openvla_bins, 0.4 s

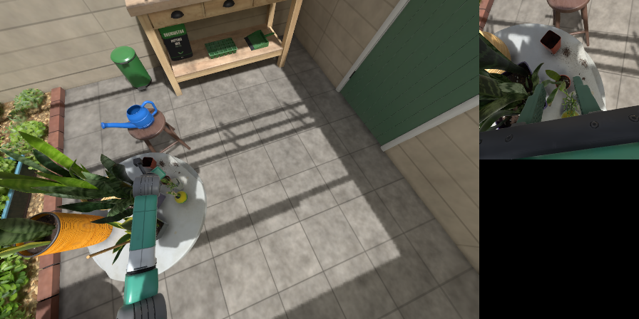R -399 70 733, -41 -10 91, 71 -65 25, 44. Camera 1522, 0 -36 -93

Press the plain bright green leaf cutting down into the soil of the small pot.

128 126 128 128 128 128 101
